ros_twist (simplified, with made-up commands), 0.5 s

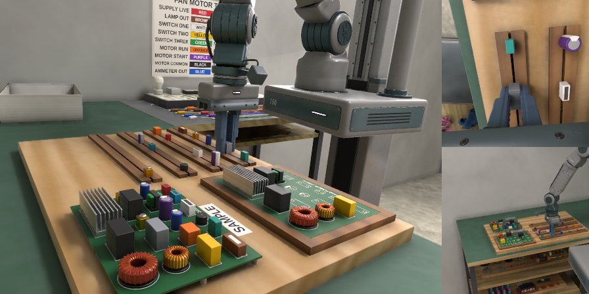R 477 214 41, 0 -1 -100, 99 13 0, 12. Camera 784 785 216, -45 -86 -26, -89 45 6

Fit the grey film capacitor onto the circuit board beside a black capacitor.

twist: {linear: {x: 0.001, y: 0.028, z: 0.071}, angular: {x: 0.00, y: 0.00, z: 0.00}}
gripper: {position: 0.000}
